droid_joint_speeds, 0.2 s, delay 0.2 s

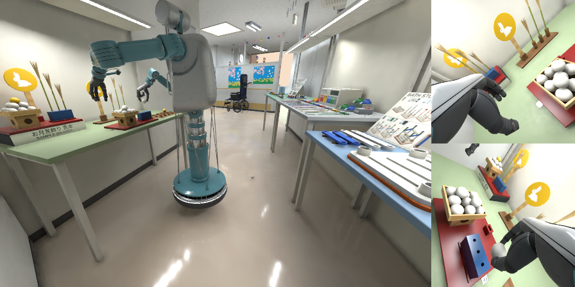R joints 31 32 -37 131 21 -95 40, 435 -150 910, 0 0 -100, 98 19 0, 18, tips 15 24 124, 15 70 125, 7 44 63. L joints 78 51 -76 109 55 -63 41, 536 187 953, 0 -1 -100, -94 35 0, 56, tips 15 -11 124, 21 -82 125, 4 -82 125. Torso joints 307. Base. Camera -155 1148 1036, 1 -93 -37, -100 -1 -1

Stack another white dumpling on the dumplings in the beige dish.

[0.36, -0.60, -0.33, -0.55, -0.11, 0.06, -0.14, 0.97, 0.000, 0.000, 0.000, 0.000, 0.000, 0.000, 0.000, 0.000, 0.000, 0.00, 0.00, 0.00, 0.00, 0.00, 0.00, 0.00, 0.41, 0.000, 0.000, 0.000, 0.000, 0.000, 0.000, 0.000, 0.000, 0.000, 0.000, 0.000, 0.000, 0.00]
